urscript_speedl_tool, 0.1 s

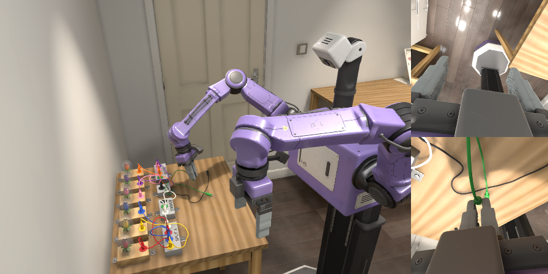R -98 780 1105, 23 97 -12, 42 1 91, 10. L 78 500 534, 0 100 0, -36 0 93, 94. Base. Camera 882, -3 47 88, 100 6 0

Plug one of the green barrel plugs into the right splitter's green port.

speedl(in_tool([0.119, 0.060, -0.026, -0.02, 0.92, -0.66]), a=5) # right
rq_move(255) # right
speedl(in_tool([0.000, 0.000, 0.000, 0.00, 0.00, 0.00]), a=5) # left
rq_move(0) # left
set_base([0.000, 0.000, 0.00])
